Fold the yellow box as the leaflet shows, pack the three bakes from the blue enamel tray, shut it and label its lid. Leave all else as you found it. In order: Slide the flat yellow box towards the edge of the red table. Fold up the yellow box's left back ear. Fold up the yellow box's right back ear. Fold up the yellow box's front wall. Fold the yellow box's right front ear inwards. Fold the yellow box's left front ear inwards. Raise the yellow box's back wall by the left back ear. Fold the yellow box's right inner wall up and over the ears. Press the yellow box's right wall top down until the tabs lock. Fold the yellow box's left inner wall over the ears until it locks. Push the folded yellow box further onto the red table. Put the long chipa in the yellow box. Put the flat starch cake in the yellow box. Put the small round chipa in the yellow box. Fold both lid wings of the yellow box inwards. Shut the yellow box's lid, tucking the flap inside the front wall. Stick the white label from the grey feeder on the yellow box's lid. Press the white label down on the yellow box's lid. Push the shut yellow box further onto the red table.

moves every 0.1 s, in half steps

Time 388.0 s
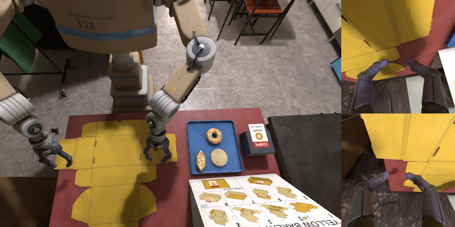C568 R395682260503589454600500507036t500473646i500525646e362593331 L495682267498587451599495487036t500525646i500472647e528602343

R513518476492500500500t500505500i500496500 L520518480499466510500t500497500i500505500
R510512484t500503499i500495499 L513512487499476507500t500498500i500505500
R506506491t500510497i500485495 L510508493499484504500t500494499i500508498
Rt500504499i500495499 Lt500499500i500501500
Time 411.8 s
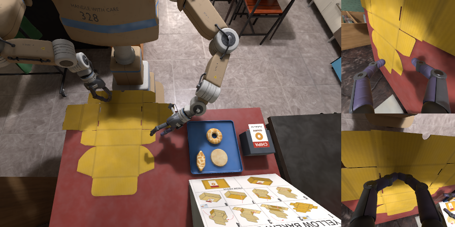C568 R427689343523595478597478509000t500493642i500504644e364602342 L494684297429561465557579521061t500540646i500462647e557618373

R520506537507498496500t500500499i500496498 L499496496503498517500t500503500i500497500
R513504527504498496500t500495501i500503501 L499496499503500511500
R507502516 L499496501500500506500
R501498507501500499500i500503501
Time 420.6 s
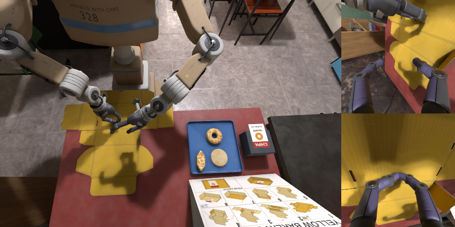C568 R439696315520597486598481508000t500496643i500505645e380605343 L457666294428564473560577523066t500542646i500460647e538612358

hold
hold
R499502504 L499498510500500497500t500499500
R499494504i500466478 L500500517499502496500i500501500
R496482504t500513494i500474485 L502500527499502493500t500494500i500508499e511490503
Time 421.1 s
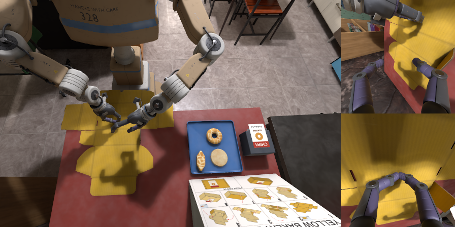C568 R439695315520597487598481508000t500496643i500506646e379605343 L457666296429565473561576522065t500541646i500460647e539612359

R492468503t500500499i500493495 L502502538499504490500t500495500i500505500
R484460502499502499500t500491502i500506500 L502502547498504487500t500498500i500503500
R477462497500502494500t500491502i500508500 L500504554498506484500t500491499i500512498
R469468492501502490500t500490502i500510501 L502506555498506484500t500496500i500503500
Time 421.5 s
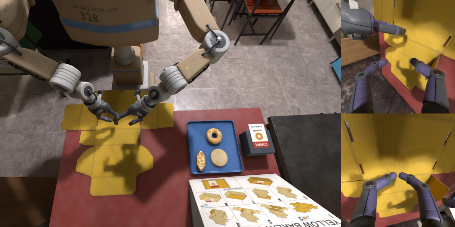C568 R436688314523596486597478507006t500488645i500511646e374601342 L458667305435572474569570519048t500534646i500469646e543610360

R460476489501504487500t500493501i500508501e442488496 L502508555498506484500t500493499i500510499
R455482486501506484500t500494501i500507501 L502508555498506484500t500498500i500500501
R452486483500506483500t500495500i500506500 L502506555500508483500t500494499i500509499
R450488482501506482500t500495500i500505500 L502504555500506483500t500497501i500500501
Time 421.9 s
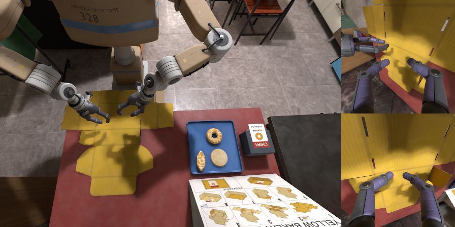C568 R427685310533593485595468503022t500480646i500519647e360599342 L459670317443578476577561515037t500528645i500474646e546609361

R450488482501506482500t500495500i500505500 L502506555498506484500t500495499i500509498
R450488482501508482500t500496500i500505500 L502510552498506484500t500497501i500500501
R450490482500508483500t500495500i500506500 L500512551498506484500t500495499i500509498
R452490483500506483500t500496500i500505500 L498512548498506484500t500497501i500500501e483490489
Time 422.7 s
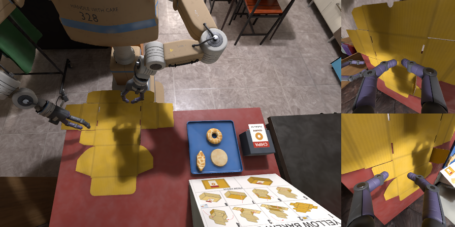C568 R407680302554582482583445494045t500469646i500530647e334603351 L459677336459589478590543507011t500516644i500488644e541607358

R457492481501508479500t500495500i500505500 L492526537500506486500t500503502i500496503
R463498480500508477500t500496500i500505500 L490526535500504486500t500491497i500513495
R467502479500510475500t500495500i500505500 L490528533498504487500t500495500i500504500
R472506478501512473500t500496500i500505500 L489528531498504487500t500497501
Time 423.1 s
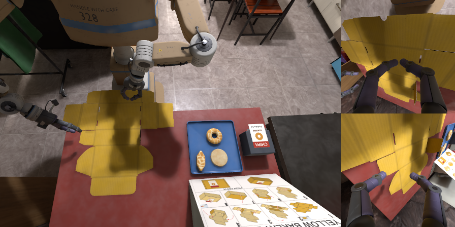C568 R400680297566572479572431488055t500464646i500536647e326607356 L457684342467592479594534504003t500512645i500492644e533609355

R476510476501512470500t500495500i500505500 L489530531498506484500t500500502i500498503
R477512475501512467500t500496500i500505500 L489528531498506484500t500497501i500502502
R480512478500512469500t500497500 L490526530498504487500t500496500
R489506486500508480500 L496516521499502493500t500495500i500505500
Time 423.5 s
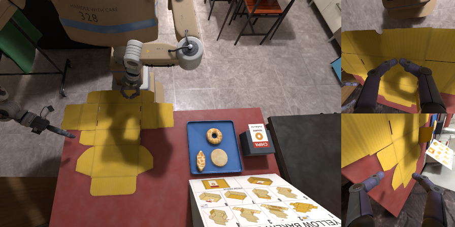C568 R396683292577558474556419482064t500459646i500540647e325615359 L454689348475594479597526500002t500510646i500491647e523611353

Rt500499500 Lt500495500i500505500
R503498503499500499500 L503498503t500498499i500504498
Lt500490495i500516492
Lt500495498i500510496
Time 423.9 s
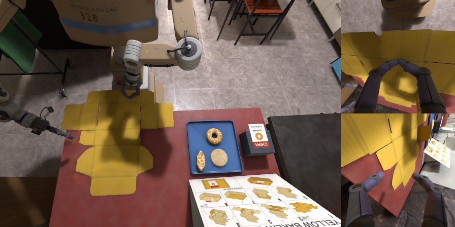C568 R395683291579556473553417482066t500459646i500541647e325616360 L454690348476595479597525500000t500507645i500495646e522612353

Lt500496499i500506498
R503496503 Li500506498
Lt500497499
R506496503 L503498503t500497498i500506497
R507494504 L504498504
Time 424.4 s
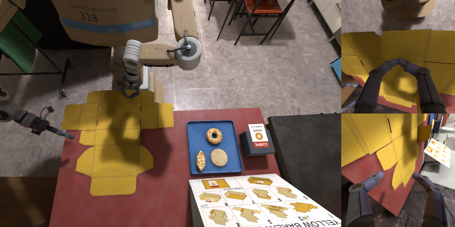C568 R396683291579556473553417482066t500459646i500541647e325617360 L454690348476595479597525500000t500507646i500495647e522612353

hold
R503496503 Li500505498
L501498501t500497499
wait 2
L503508503
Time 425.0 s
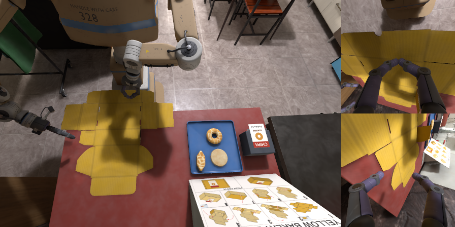C568 R396683291579556473553417482066t500459646i500541647e325616360 L455690348476595479597525500000t500508646i500495647e522612353

R503498503 L501520501i500504498
R506504503 L500524503
R509512503 L500524503
R511516503 L500524503t500498499
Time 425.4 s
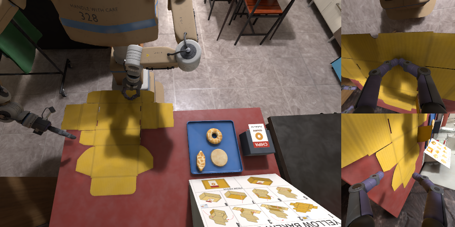C568 R397684291579556473553417482066t500459646i500541647e326617360 L454695348476595479597525500000t500508646i500495647e522616354

R513516504499502501500 L500522503
R523510505 L500514503500500500500
R534502505
R541498504 L503498503
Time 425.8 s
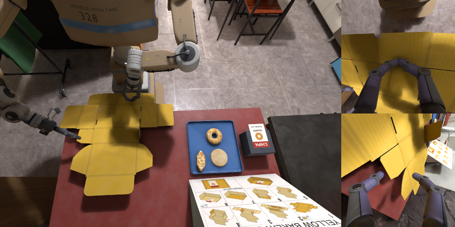C568 R400687292578556473553417482066t500459646i500541647e328620359 L454699348476595479597524500000t500508646i500495647e522618355

R538496504 L503492503t500498499
R524496504 L501470501i500504498
L500448494e493460487
Re504494493 L493452462501500499500e490454485
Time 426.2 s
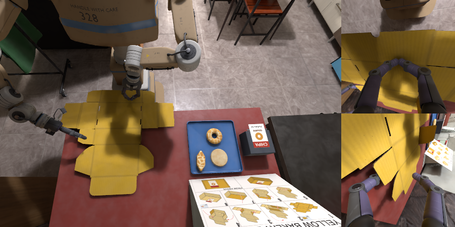C568 R406687292578556472553417482066t500458646i500541647e330621358 L454693348476595479597525500000t500508646i500495646e521614353

L485470427504500496500
L481482397507500496500
L478490388507498496500
L481496394504498496500
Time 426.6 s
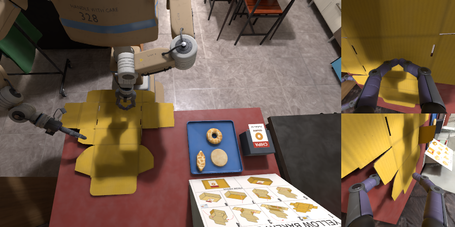C568 R406687292578556472553417482066t500458646i500541647e330620358 L451689331479596482598522501000t500508646i500495646e515608351

L482502410503500497500
L493518448500500497500
L500532483
L503532500
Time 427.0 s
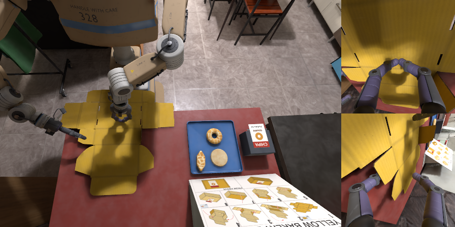C568 R406687292578556472553417482066t500458646i500541647e330620358 L448693316481597485598519502000t500508646i500495646e506608351

Rt500501500 L503524503i500503498
L501514504t500499499
Lt500492496i500516491
Lt500485491i500529482
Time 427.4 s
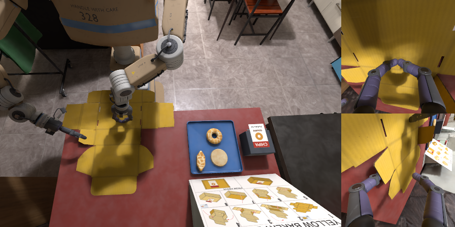C568 R406687292578556472553417482066t500458646i500541647e330620357 L448695315481597484598519502000t500506644i500493646e505609351

Lt500481488i500533476
Lt500481488i500533477
L500508506t500481489
Rt500502500 Lt500505504i500499502
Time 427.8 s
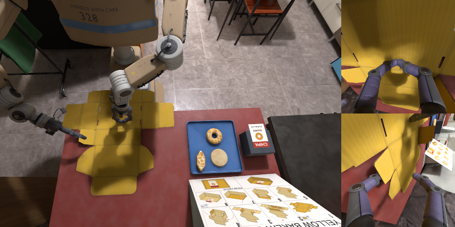C568 R406687292578556472553417482066t500458646i500541647e330620358 L448696315481597484598519502000t500504642i500495645e505610351

R500496503
Lt500504503i500500501
R501496501 Lt500502502i500502500
Lt500501502
R501496501
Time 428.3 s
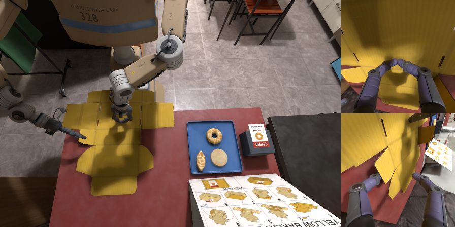C568 R406687292578556472553417482066t500459646i500541647e330620358 L448695315481597484598519502000t500505644i500493647e505609351

R504486501500500497500 Lt500500502i500501500
R511468503497498492500 Lt500502501i500505498
R523456505497496492500t500501499 Lt500493496i500519490
R533456504499496496500 Lt500484491i500532480
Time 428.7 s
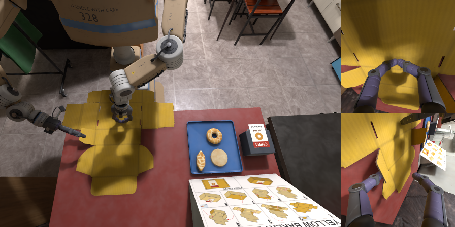C568 R408682292581552473550415484066t500458646i500541647e329619358 L448695315481597484598519502000t500505644i500493646e505610351

R541464504501496501500 Lt500480489i500536476
R548472505501496504500t500502500
R554482505500496506500
R554492505501498507500
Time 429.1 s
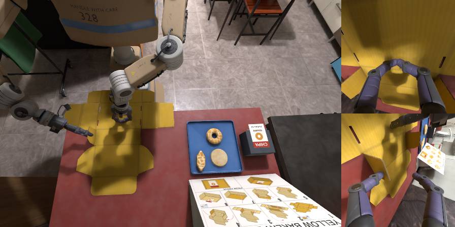C568 R419677293580555475552416485066t500458646i500541647e332617355 L448696315481597484598520502000t500503643i500494646e505610351

R552502504503498508500
R552512504504498510500
R547520504503498511500
R541526504501498510500
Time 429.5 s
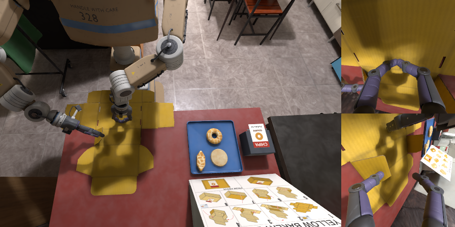C568 R428680293577560478558420483065t500459646i500541647e341617350 L448696315481597484598520502000t500503643i500494646e505610351

R531526503501498507500
R523526503501498507500t500501501
R514520503501500507500t500500501
R509510503
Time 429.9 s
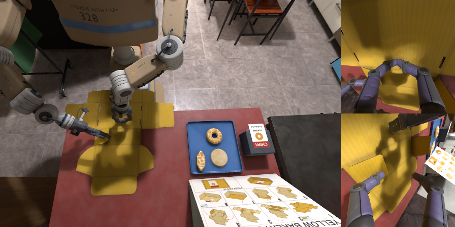C568 R432685293574564480562423483064t500460646i500541647e348618348 L448696315481597484598520502000t500503643i500494646e505610351

R504488504t500499500
R500460503500500500500
R501440501t500499500e489466494
R501434501t500499500e489458492
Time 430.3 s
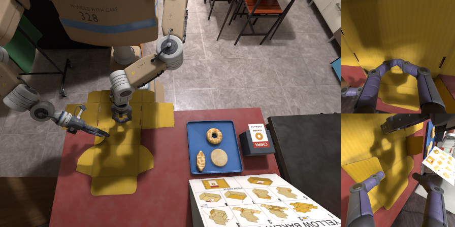C568 R433677293574565480562424483065t500459646i500541647e346614348 L448696315481597484598520502000t500503643i500494646e505610351

R501438501t500499500
R503446503
R501454501
R501468501
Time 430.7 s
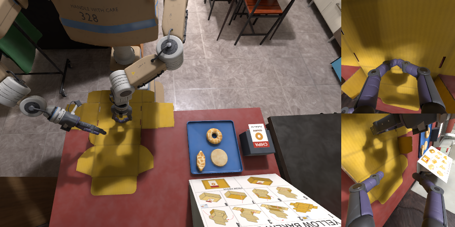C568 R433668293574565479562424483066t500459646i500541647e343608347 L448696315481597484598520502000t500503643i500494646e505610351

R501480504
hold
hold
R501498501
hold
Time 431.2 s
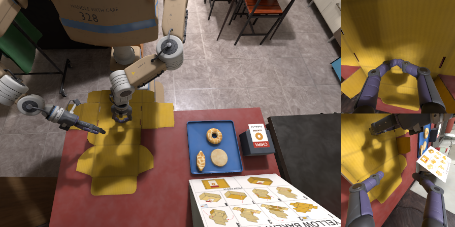C568 R433666293574565480562424483066t500459646i500541647e343607347 L448696315481597484598520502000t500503643i500494646e505610351

hold
R490500516499500499500
R479504530497502494500
R465510547496504490500
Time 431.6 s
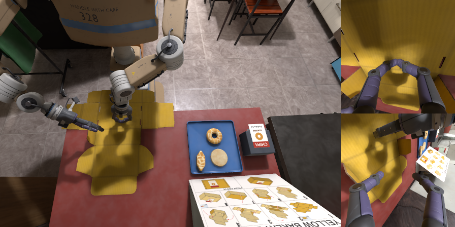C568 R430667297575562478560422483066t500459646i500541647e339608349 L448696315481597484598520502000t500503643i500494646e505610351

R452514563496504487500
R440516578494506486500
R433520591494506483500
R436522599493508479500
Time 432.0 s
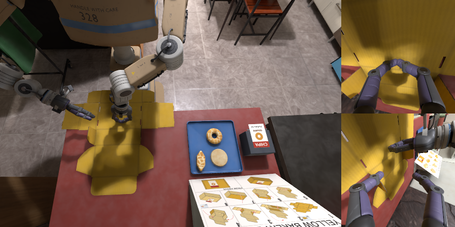C568 R417671313580553472551415484066t500458646i500541647e321615363 L448696315481597484598520502000t500503643i500494646e505610351

R447522605491508477500e426520595
R467520613490508476500
R488516615488508475500
R504516622487510470500
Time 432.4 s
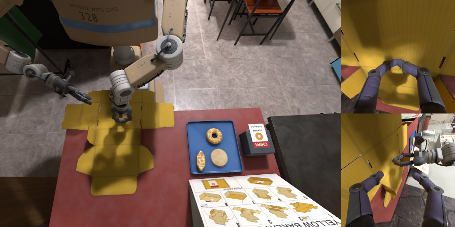C568 R411674337585537463535407488066t500458646i500541647e308619382 L448696315481597484598520502000t500503643i500494646e505610351

R511516623488512469500
R514516623487512470500
R515520619487512470500
R516538597490510476500
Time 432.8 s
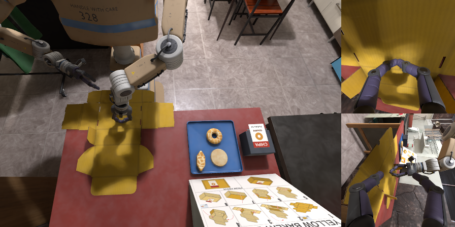C568 R413678361587516454514401493066t500458646i500541647e308631396 L448696315481597484598520502000t500503643i500494646e505610351

R515560571491508483500e541572532
R513572530496504490500
R513570496
R511544472
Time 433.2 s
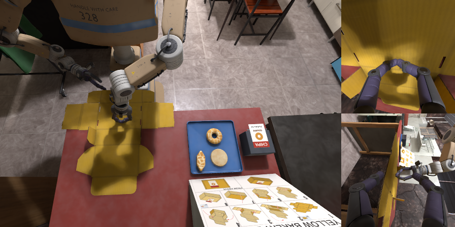C568 R415692365587508451507400496066t500458646i500541647e316644400 L448696315481597484598520502000t500503643i500494646e505610351

R510514465
R507500470
R506498480499500501500
hold
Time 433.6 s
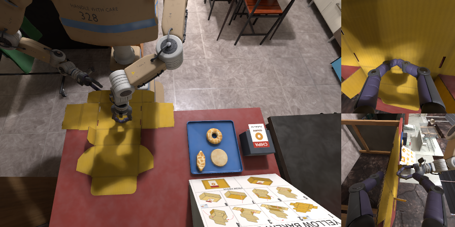C568 R417693359587508451508400496066t500458646i500541647e318645398 L448696315481597484598520502000t500503643i500494646e505610351

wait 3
R501498501
R501500501
hold
hold
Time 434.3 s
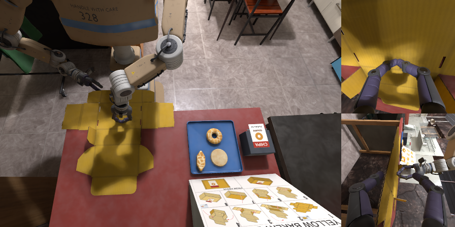C568 R416693359587509451508400496066t500458646i500541647e318645398 L448696315481597484598520502000t500503643i500494646e505610351

hold
R501488501501500501500
R503476500503498503500
R504462499501496504500
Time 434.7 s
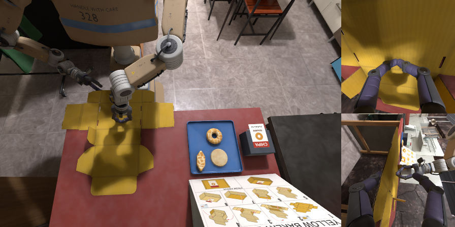C568 R417691359587511452509401495067t500458646i500541647e317644397 L448696315481597484598520502000t500503643i500494646e505610351

R504450496503496506500
R506440486503494508500
R508434472504492510500t500504500
R508436455506490511500
